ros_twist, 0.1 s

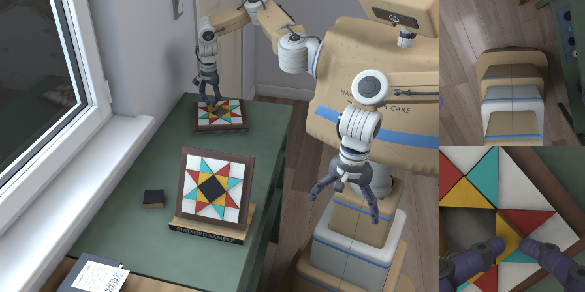R -107 -669 877, 0 0 -100, -19 -98 -1, 12, tips 0 -14 146, 0 14 146. L 347 -10 1025, 0 0 -100, 0 -100 0, 126, tips 0 75 146, 0 -74 147. Base. Camera 1073 118 1730, -67 -43 -60, -52 85 -3

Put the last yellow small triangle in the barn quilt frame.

right_twist: {linear: {x: -0.005, y: -0.009, z: -0.015}, angular: {x: 0.00, y: 0.00, z: 0.00}}
right_gripper: {position: 0.000}
right_thumb: {thumb_x: 0.000, thumb_y: 0.000, thumb_z: 0.000}
right_index: {index_x: 0.000, index_y: 0.000, index_z: 0.000}
left_twist: {linear: {x: 0.000, y: 0.000, z: 0.000}, angular: {x: 0.00, y: 0.00, z: 0.00}}
left_gripper: {position: 0.126}
left_thumb: {thumb_x: 0.000, thumb_y: 0.000, thumb_z: 0.000}
left_index: {index_x: 0.000, index_y: 0.000, index_z: 0.000}
cmd_vel: {linear: {x: 0.000, y: 0.000}, angular: {z: 0.00}}
